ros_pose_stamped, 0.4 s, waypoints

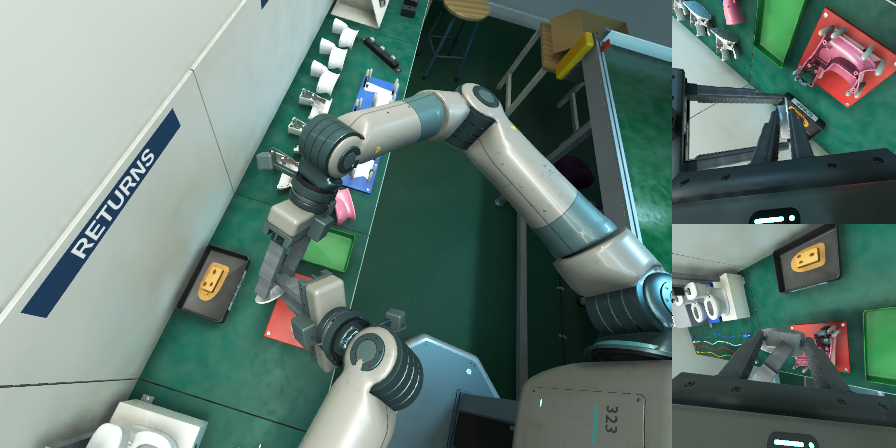R 637 -76 157, 7 58 -81, -22 -79 -58, 68. L 621 -70 153, 63 -29 -72, -46 60 -65, 15. Base. Camera 547 45 699, 6 -44 -90, -92 -37 13
right_pose: {position: {x: 0.6373, y: -0.0765, z: 0.1571}, orientation: {x: -0.945, y: 0.117, z: 0.000, w: 0.305}}
right_gripper: {position: 0.0678}
left_pose: {position: {x: 0.6209, y: -0.0701, z: 0.1526}, orientation: {x: -0.349, y: 0.858, z: -0.276, w: 0.257}}
left_gripper: {position: 0.0147}
base: {forward: 0.0000, left: 0.0000, turn_left: 0.000}

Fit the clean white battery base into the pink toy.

right_pose: {position: {x: 0.6347, y: -0.1011, z: 0.1838}, orientation: {x: -0.948, y: 0.097, z: -0.007, w: 0.304}}
left_pose: {position: {x: 0.6201, y: -0.0704, z: 0.1526}, orientation: {x: -0.349, y: 0.857, z: -0.277, w: 0.258}}
left_gripper: {position: 0.0000}
base: {forward: -0.0001, left: -0.0001, turn_left: 0.000}
